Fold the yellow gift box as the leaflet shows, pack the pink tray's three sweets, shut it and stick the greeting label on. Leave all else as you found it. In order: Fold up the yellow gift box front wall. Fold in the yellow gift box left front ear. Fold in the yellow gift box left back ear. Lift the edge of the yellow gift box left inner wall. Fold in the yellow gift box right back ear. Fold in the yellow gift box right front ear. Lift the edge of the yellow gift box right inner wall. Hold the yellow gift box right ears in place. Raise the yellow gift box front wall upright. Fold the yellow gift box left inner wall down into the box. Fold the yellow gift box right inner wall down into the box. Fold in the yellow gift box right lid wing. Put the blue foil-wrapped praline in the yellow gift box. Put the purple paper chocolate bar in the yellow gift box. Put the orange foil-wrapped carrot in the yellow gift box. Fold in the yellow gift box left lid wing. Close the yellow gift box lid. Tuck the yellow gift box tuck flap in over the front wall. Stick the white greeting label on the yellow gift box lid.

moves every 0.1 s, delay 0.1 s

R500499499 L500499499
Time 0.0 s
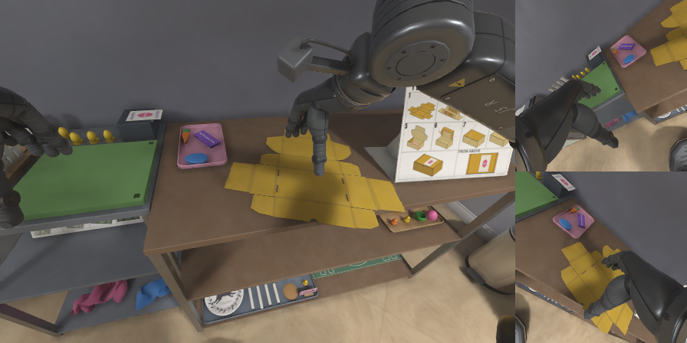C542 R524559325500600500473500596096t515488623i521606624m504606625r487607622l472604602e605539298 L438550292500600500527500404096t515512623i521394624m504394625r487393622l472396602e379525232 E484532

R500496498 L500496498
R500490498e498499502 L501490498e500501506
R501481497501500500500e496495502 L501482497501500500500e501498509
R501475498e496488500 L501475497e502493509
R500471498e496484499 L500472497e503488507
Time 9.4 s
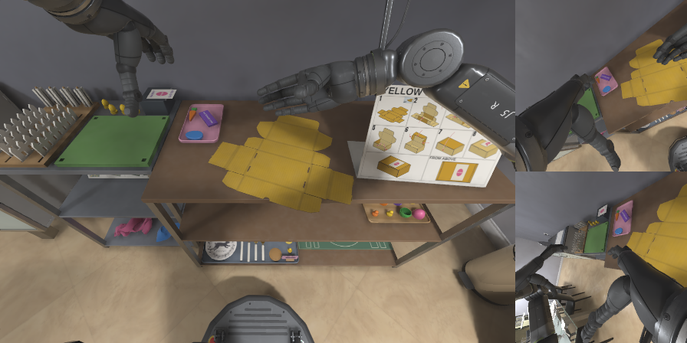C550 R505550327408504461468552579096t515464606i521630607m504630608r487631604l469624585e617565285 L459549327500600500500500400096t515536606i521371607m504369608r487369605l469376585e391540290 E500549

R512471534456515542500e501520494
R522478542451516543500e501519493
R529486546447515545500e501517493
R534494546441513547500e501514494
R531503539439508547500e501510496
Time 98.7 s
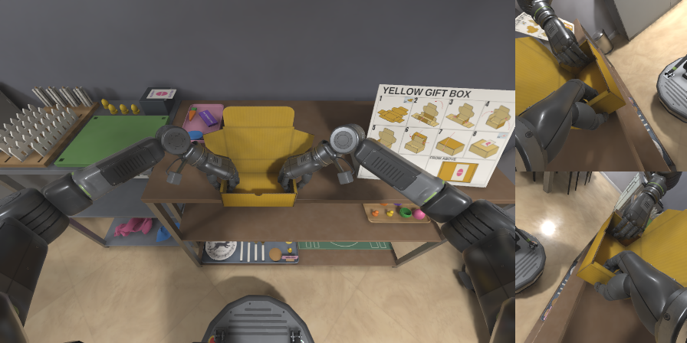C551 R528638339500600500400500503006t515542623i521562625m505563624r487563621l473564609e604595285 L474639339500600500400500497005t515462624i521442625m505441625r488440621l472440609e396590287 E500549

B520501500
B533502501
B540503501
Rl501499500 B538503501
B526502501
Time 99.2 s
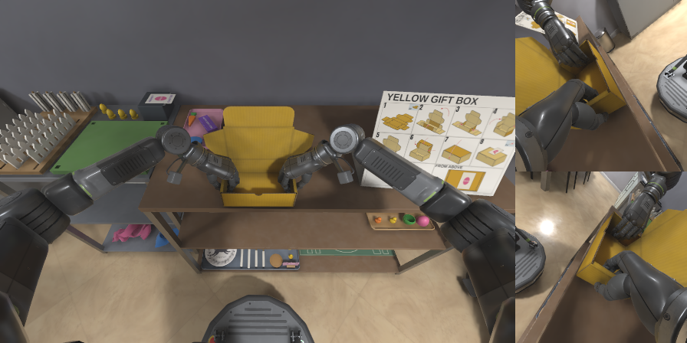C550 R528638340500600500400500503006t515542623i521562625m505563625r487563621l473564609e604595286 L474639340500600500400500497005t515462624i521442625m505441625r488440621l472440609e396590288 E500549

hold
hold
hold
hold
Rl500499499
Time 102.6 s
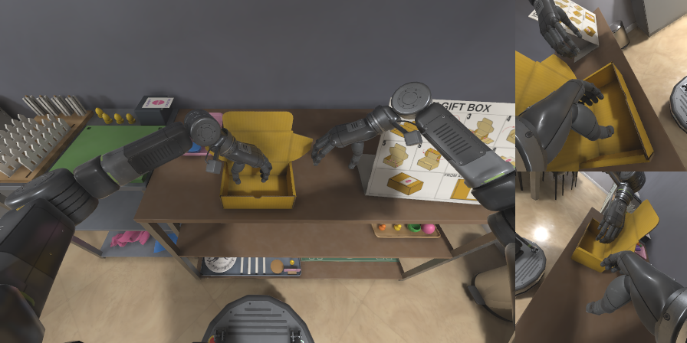C550 R557614347493600494401494513086t515498624i521599625m504599625r488599622l472598605e614584281 L495630341499600500401499483060t515491624i522416625m504415625r487415622l473413609e407588296 E500549

R498490555496506497500 L497534500
R487491555496506496500 L499528499
R473492542497507497500 L500518499
R456494522500507499500 L498513498
R445498507502507500500 Lt499497500i499499501m500498501
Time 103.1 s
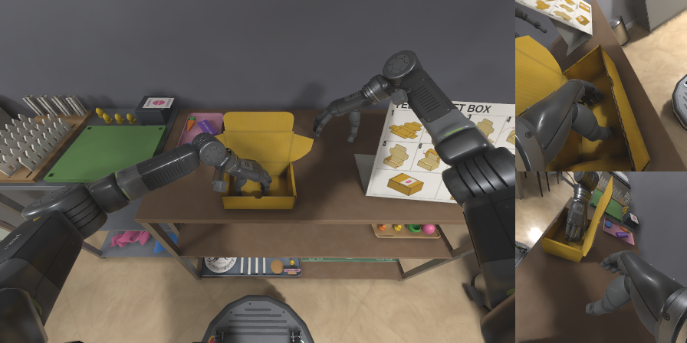C550 R557609371495599487403498525085t515497624i521597626m504597625r488597622l472596606e596574300 L496645341500600501402500482062t516493624i522416625m504417625r487415622l473413609e409595294 E500549

R441499500503506501500e490509503 Lt499496500
R442500497503505502500e490508503 Lm500497501
R447502493e489508503 Lt499495501
R459503493 L498513498m501497501
R478501496 Lt499495501
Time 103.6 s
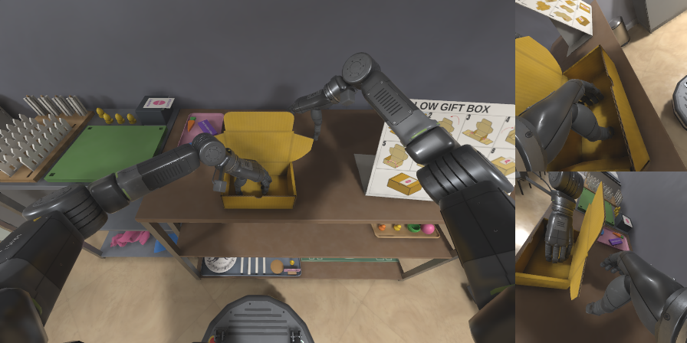C550 R530609372492599491406496533085t515497624i521597626m504597625r488597622l472596606e589578303 L496645342501600501402501483062t515493624i521416625m504417625r487415622l473413609e410595294 E500549

Lt499495500
Lt499497500m500499500
R501500500 Lt500494500i500503500m500501500
R502500498499501500500t500504500i500498500m500497500r500497500l500497501 Lt500489500i500505500m500502500
R504500490497504501500t500506500i500496500m500495500r500495500l500495502 Lt500490500
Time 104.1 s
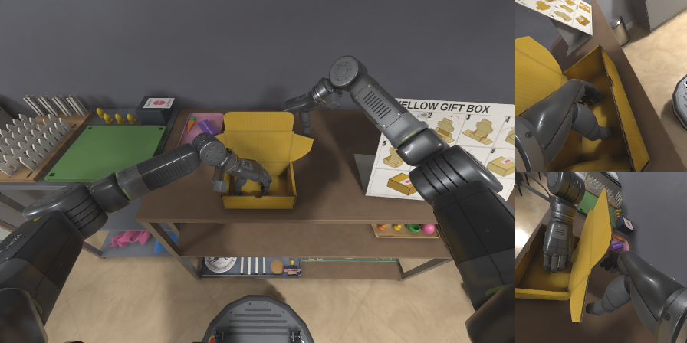C550 R524610371492599491406495533085t515497624i521597626m504597625r488597622l472596606e587579304 L496645342501600501402501483062t515493624i521416625m504416625r487415622l473413609e410595294 E500549

R507499481496508502500t500506500i500496500r500495500l500495502 Li500504500
R507499476495511505500t500506500i500496500m500495500r500495500l500494501 Lt500491500i500503500
R505499476494512506500t500506500i500496500m500495500r500495500 Lt500492500m500501500
R501500479493512508500t501505500i500496500m500495500r500495500l500496500
R498500484491511508500t503505500i501496500m500495500r500495500l499496500 Lt500492500i500502500
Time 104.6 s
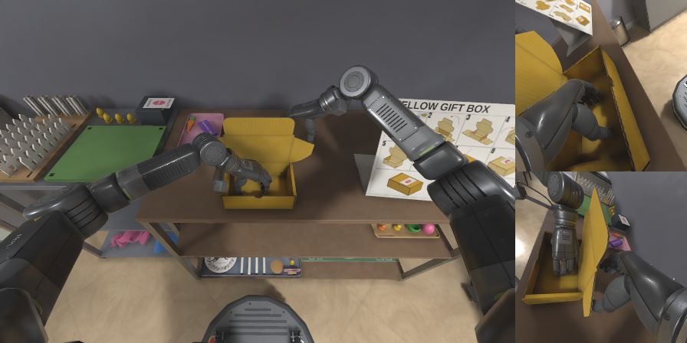C550 R527610362485598486412493546069t512507624i520591626m504590625r488590622l473586609e597583297 L496645342500600501402501483062t515494624i521417625m504417625r487415622l473413609e410595294 E500549

R496500490490509508500t504505501i501496500m500495500r500495500l499496500 Lt500493500
R495499495490507507500t504505501i500496500m500495500r500495500l500496500 Li500501500
R496498498491506506500i500496500m499495500r500495500l500496500 Lt500494500m500499500
R496498499491505505500i500495500m499495500r500495500l500496500
R495498500491505506500t504503500i500495500m500495500r500495500l500496500 Lt500495500i500500501
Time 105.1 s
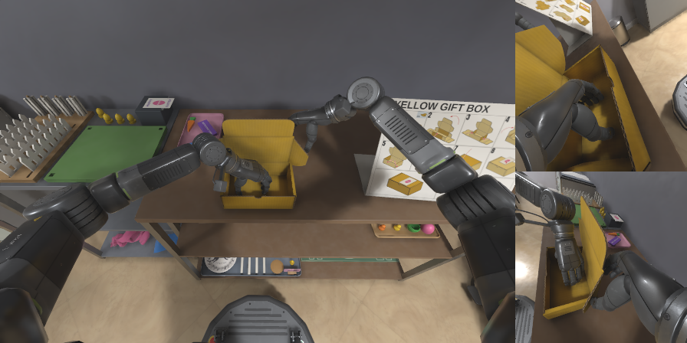C550 R525610357471592475420491560057t511512625i521584626m504582625r488582622l473580609e600587293 L496645342500600501402501483062t515494624i521417625m504417625r487415622l473413609e409595294 E500549

R495498501491505506500t504503500i500495500m500495500r500495500l500496500 Lt500496500
R495498502490506506500t504504500i500495500m500495500r500495500l500496500
R495498502490506506500t504505500i500495500m500495500r500495500l500496500
R495498502491505506500i500500499m500495500r500495500l500496500
R496498502492505506500i500501500m500495500r500495500l500495500 Li500499500
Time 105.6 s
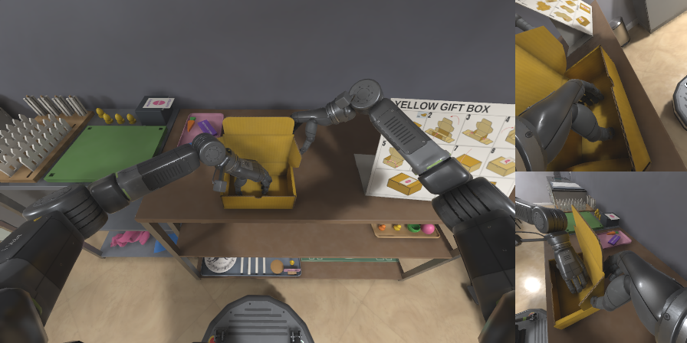C550 R523609356459584464427494568048t512513624i521577626m504574625r488574622l473574609e599588293 L496645342501600501402501483062t515494624i521417625m504417625r487415622l473413609e409595294 E500549

R496498502492505506500t503501500i500502500m500495500r500495500l500495500e499501501 Lt500496501
R496498503492505506500m500495500r500495500l500495500
R496498504492507507500m500495500r500495500l500495500
R496498503491509508500m500495500r500495500l500495500 Lt500495500
R496499503491510509500m500495500r500495500l500495500 Lt500492500i500501500
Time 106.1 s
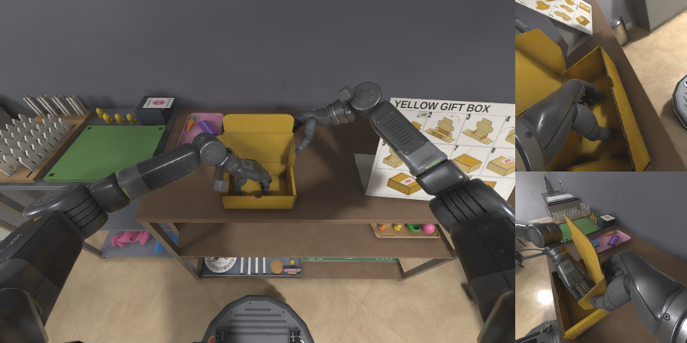C550 R521607357447573457434496575045t512512624i521579625m504566625r488566622l473566609e598590293 L496644342500600501402500483062t515494624i521417625m504417625r487415622l473413609e409595294 E500549

R496499503492510509500t504509500i500497500m500499500r500502500l500504500 Lt500491500i500502500m500501500
R496499503493509509500t504512499i500496500m500500499
R497499503494509509500t504512499i500495499m500499499r500502500l500504500 Lt500492500
R497499503495508509500t503509499i500495499m500495499r500498500l500499500 Lt500493500i500501500
R497499503496508508500t502506500m501494499l500497500
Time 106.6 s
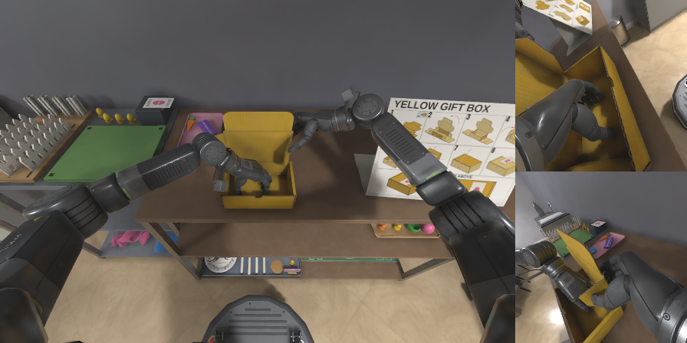C550 R520607359430559458448498585036t513519624i521575625m504564625r488566622l473568609e599594290 L496644342500600501402500483062t515494624i521417625m504417625r487415622l473413609e409595294 E500549

R497499502496507508500t501505500i500497500m501494499r500498500 Lt500494500m500500501
R497499502497507508500t501506500r500498500l500497500
R498499502497507509500t501507499i500498500m500496499r500498500 Lt500495501i500500501
R498500503497506508500t502507499i500498500m500496499r500497500l500497500
R499500503498506508500t502508499i500497500m500496499 Lt500496500
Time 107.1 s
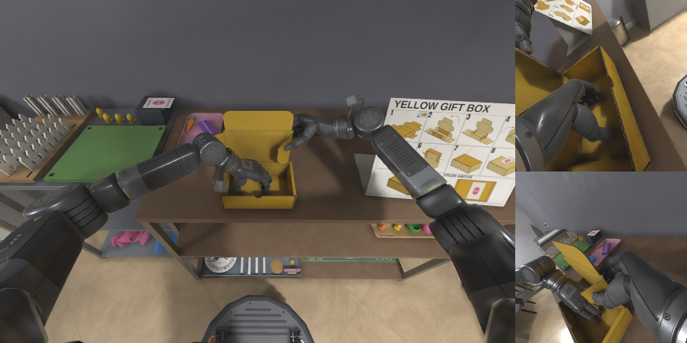C550 R519606360418545465459497591028t512522624i521570625m504559625r488562622l473564609e600599285 L496644342500600501402501483062t515494624i521417625m504417625r487415622l473413609e409595294 E500549

R498500502498505507500t502509499i500497500m500495499 Lt500495500
R499500502498504507500t502509498i500496499r500498500l500499500 Lt500492500i500502500m500501500
R499499502498504507500t502510498i500496499m500495499r500498500l500498500
R499500502499504506500t501510498i500496500m500494499r500497500l500497500 Lt500493500i500501500
R499500502499503505500t501510498i500497500m500494498 Lt500494500m500500501
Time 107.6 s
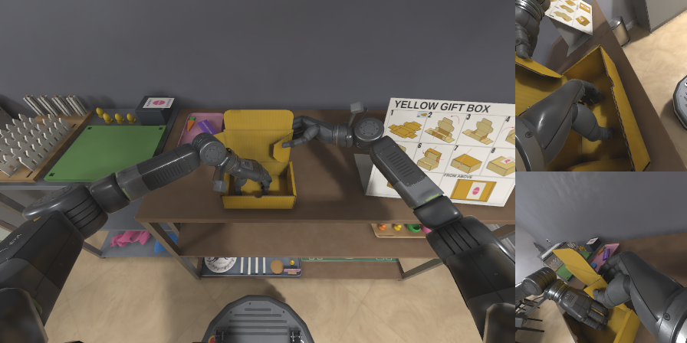C550 R519606361410533470467496594018t513528623i521565624m504556625r488559622l473561609e600604282 L496644342501600501402501483062t515494624i521417625m504417625r487415622l473413609e409595294 E500549

Rt501510498i500496500m501493498r500498500l500498500
Rt501511497i500495499m501493497r500497500l500497500 Lt500495500i499500500
Rt501511497i500495499m501493498 Lm500499500
R500499500t501511497i500495499m500492498r500497500l500497500 Lt500496500
Rt501511497m500492497
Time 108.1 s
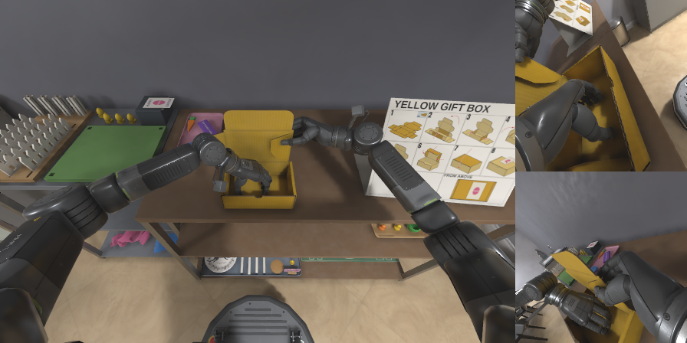C550 R518606362408529473470495595006t514534622i521559623m505552624r488555622l473557609e599606281 L496644342501600501402501483062t515494624i521417625m504417625r487415622l473413609e409595294 E500549

Rt501513496i500496499m500491496r500498500l500498500 Li500500501
Rt501515495i500496499m501489495r500498500l500498500
Rt501517495i500495499m501488495r500498500l500498500
Rt501518494m501487495r500498500l500498500 Li500499500
Rt501520493i499494498m501486494r500498500l500498500 Lt500497501
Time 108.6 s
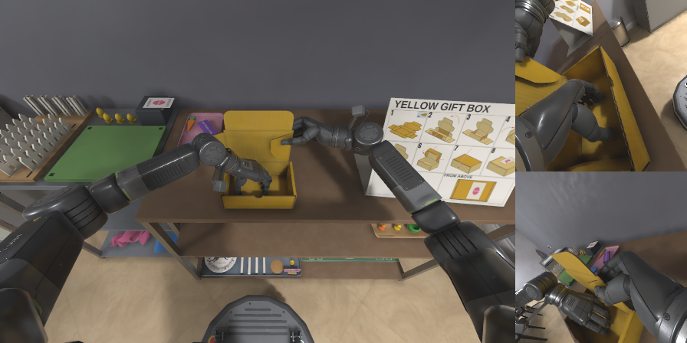C550 R519606362408529473470495595003t513535623i521554623m504552626r488551622l473553610e599606280 L496644342501600501402501483063t515494624i521417625m504416625r487415622l473413609e409595294 E500549

Rt502522492i499493498m501485493r500497500l500497500
Rt502524491i499492497m502484492
Rt503526490 Lt500496500
Rt503527489 Lt500494500i500501500m500501500
Rt502528488i500492496m502484491r500496498 Lt500493500
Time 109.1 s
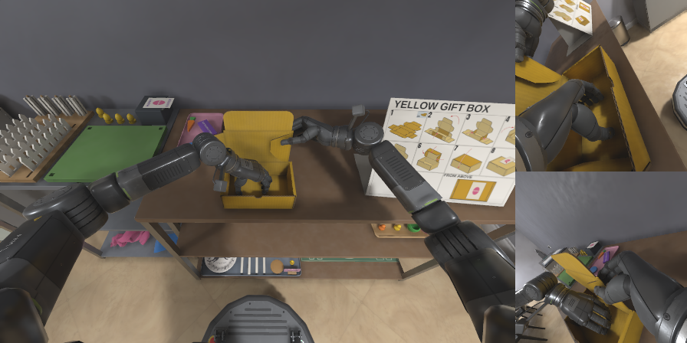C550 R519606362408529473470495595002t513535624i520553623m504551627r488549622l473550610e599606281 L496644342500600501402501483063t515494624i521417625m504416625r487415622l473413609e409595294 E500549

hold
Rt502530487i500491496m502483490r501496498 Lt500494501
Rt502531486m502482490 Li500500501m500500501
L499500500500500500500t500495501
hold
Lt500497500
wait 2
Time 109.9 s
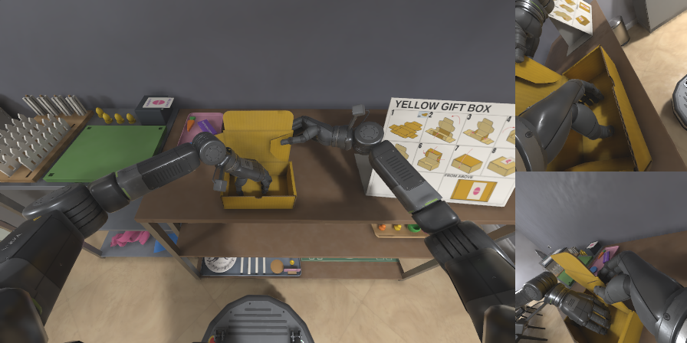C550 R519606361408529473470495595002t513535624i521552623m504550627r488548621l473550610e599606280 L496644341500600501402500483059t516491625i521417626m504416625r487415622l473413609e409595294 E500549

L500499499
hold
hold
L499499499
Rt500524490i500493497m501486492r500498499
Rt500508498i500498499m500495498r500499500 Lt499501500i500499500m500499500r500499500l500499500
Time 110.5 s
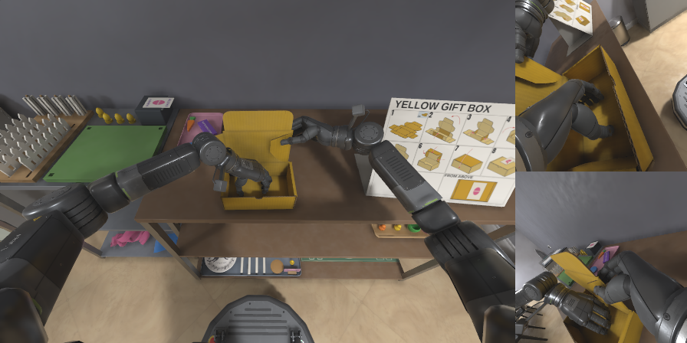C550 R519606361408529473470495595002t513535624i521552623m504550627r488548621l473550610e599606280 L496644341500600501402500483058t516490625i521417626m504416625r487415622l473413609e409595294 E500549

R501499500t500499500i500501500m500501500r500501500l500501500 Lt499503500i500497500m500498500r500498500
R502499500t500499500r500502500l500502500 Lt500504500i500496500m500497500r500497500
R503498500t500499500i500502500m500502500r500503500l500503500 Lm500497500
R509496501t499499499i500503500m500502499r500503500l500503500 Ll500499500
R515494502t500497499i500507501m500508500r500507500l500505500
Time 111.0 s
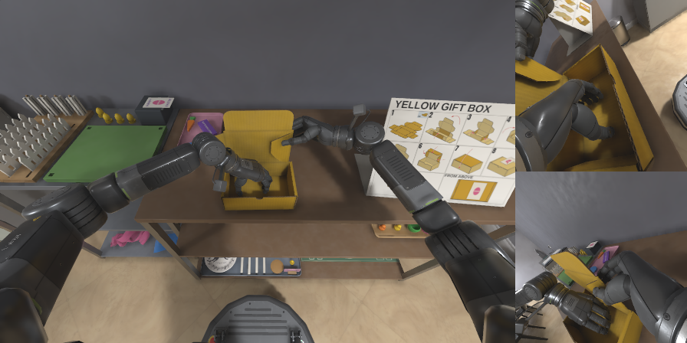C550 R519606361408529473470496595009t514530625i521555623m504553627r488550622l473553609e600605280 L496644341500600501402500483065t515493625i521413626m504413625r487412622l473412609e409595293 E500549

R519492503t501492499i500516501m501517498r500513500l500517500 Ll500499500
R521492502t502486499i500524501m501523497r500518500l499520500 L500497499l500499500
R527490497i500518501m500515498r500518500l500513500 L499486498499500500500
R531489492501499499500t501495501i500507501m500506500l500509499 L497471498
R526493487506496496500t500501501i500497501l500505500 L497457498
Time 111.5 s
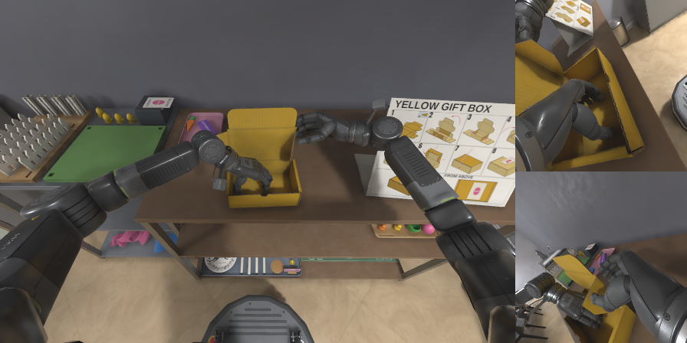C551 R531602362408529473470495595046t515516623i521579625m504576624r488571622l473572610e603603279 L496641341500600500402500483066t515494625i521413626m504413625r487412622l472410609e409594294 E500549

R519499485511492492500t500503501 L494452498
R513503484514490490500i500497500 L481459499500498500500
R511502484515489489500 L465470500500496500500
R510502483515489489500i500499500 L452483501500494500500
R510502482515489489500 L447490501500493500500
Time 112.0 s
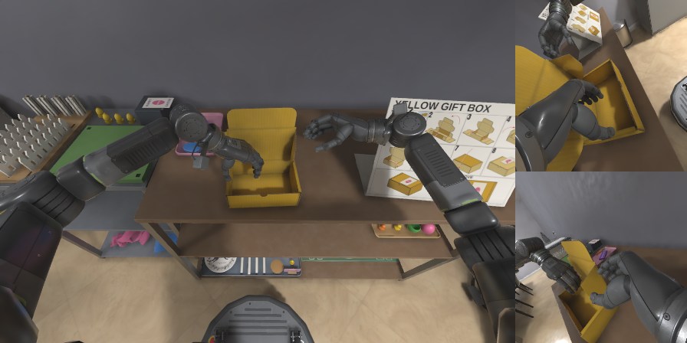C551 R540603355418547468456482588041t515519625i521575625m504575625r488574622l473577610e608601275 L487622341500600500402500479066t515494625i521413626m504413625r487412622l472410609e402586294 E500549

R511503482514489489500 L445495500500493500500e465490475
R512503483514489489500 L447495500500493500500e467488474
R512503483515489489500 L446495500499493501500
R512503483515490489500 L450496500499494500500
R511503482514490489500e512492492 L467497500500496500500
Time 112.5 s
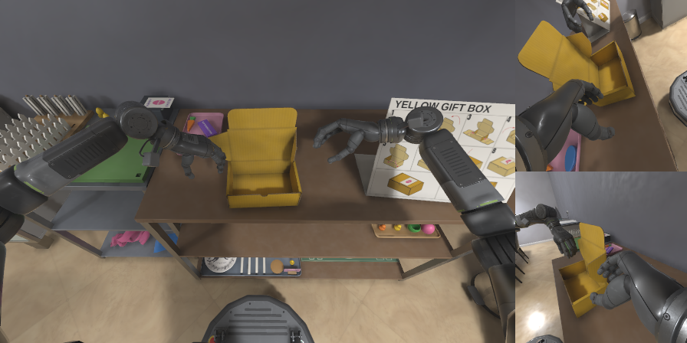C550 R547606347435570470436472572041t515519625i521574626m504575625r488574622l473577610e613598273 L460620341500600500405500467066t515494625i521413626m504413625r487412622l472410609e385581281 E500549

R512503482514489489500e512491492
R512503483514489490500
R513504483514489490500
R512504482515489489500
R511503481515489489500
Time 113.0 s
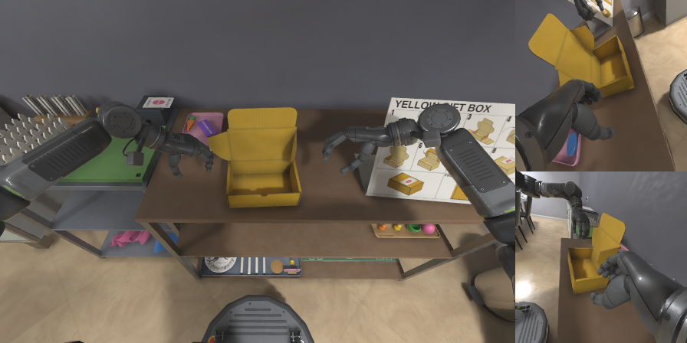C550 R554609339454586479420470551041t515519625i521574626m504575625r488574622l473577610e618594269 L455619341500600500406500465066t515494625i521413626m504413625r487412622l472410609e381580277 E500549

R511503481515490489500
R511503482513490490500
R507502488508493494500
R503500495503497498500
hold
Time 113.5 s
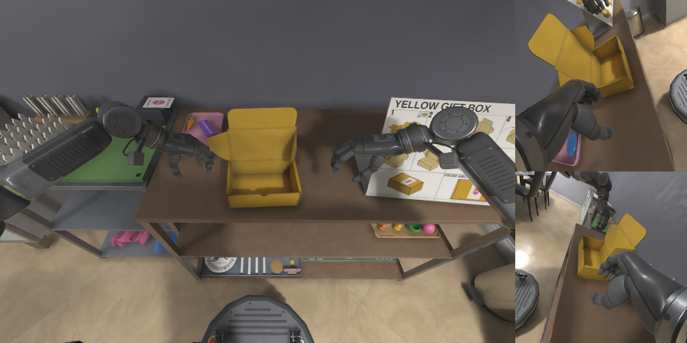C550 R559611332470595492409474532041t515519625i521574626m504575625r488574622l473577610e624591263 L455619342500600500406500465066t515494625i521413626m504413625r487412622l472410609e381580277 E500549

hold
L499499499
hold
hold
L499499499
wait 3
Lt500501500i500499500
Lt500505500i500494500m500497500r500507499l500502500
Lt500511500i501490500m501491500r501528490l502519502
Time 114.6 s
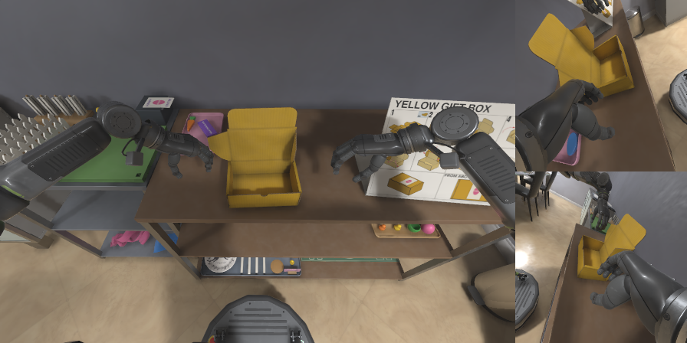C550 R559611332470595492409474532041t515519625i521574626m504575625r488574622l473577610e624591262 L454619341500600500406500465066t515494625i521413626m504413625r487412622l472410609e381580277 E500549

Lt500515499i502485499m502485500r502545466l505541489
Lt500513498i502490499m502485500r502538450l506547465
Lt500508498i501493498l504530453
Li501497499r501503481l501508466
Ll499498485
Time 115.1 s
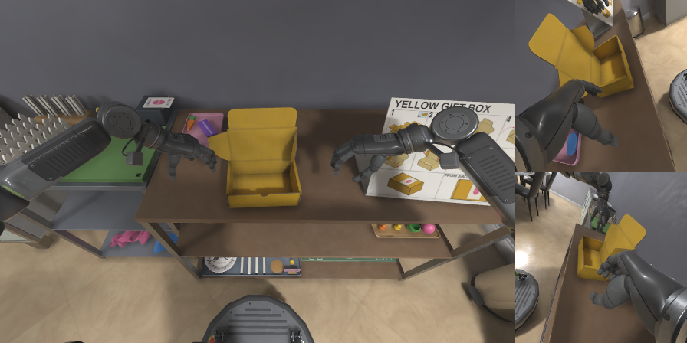C550 R559611332470595492409474532041t515519625i521574626m504575625r488574622l473577610e624591262 L454619341500600500406500465096t515511623i523397625m506395626r490461574l479462577e381580277 E500549

Lm500499500r500500498l500498495
Lr500499496l501500496
hold
Lr500500498
hold
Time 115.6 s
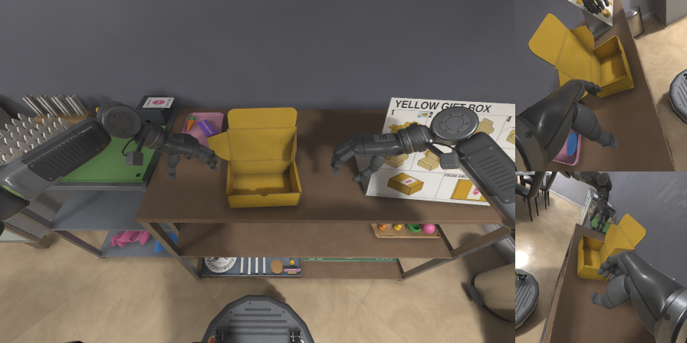C550 R559611332470595492409474532041t515519625i521574626m504575625r488574622l473577610e624591262 L454619341500600500406500465096t515512623i524395624m506394626r490460566l479461560e381580277 E500549

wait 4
L494499495500493500500t500496501i500503501m500501500
L488500491500486500500t500488502i500511502m500507500
L484500488500481500500t500483501i500516501m500512499
L485500489500481500500t500486501m500511500
L486500494500481500500t500489500i500510500m500511500
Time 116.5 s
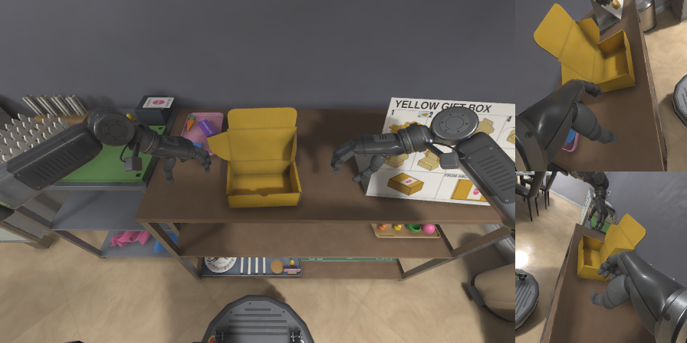C550 R559611332470595492409474532041t515519625i521574626m504575625r488574622l473577610e624591262 L451620339500600500413500451084t515501625i524405626m506401625r490460566l479461559e377578271 E500549

L486500500500481500500i500511500m500512500
L486500510500481500500t500493500i500505500m500512500
L487500519500481500500i500504500m500506500
L488500532500481500500t500496500i500503500m500505500
L489499542500482500500t500501500i500501500m500501500
